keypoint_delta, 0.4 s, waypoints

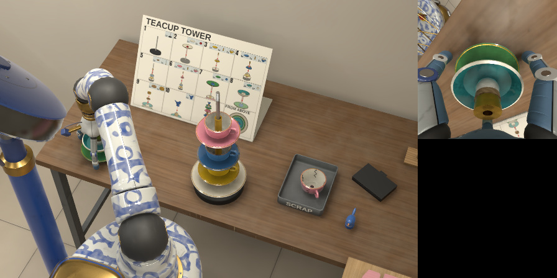R -363 1664 1322, 0 100 0, 5 0 100, 134, tips 0 -75 147, 65 37 147, -65 38 147. Camera 1686, -1 78 63, 100 2 0

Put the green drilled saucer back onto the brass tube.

R500505499502501505500500496t500504500i498499500m501499500
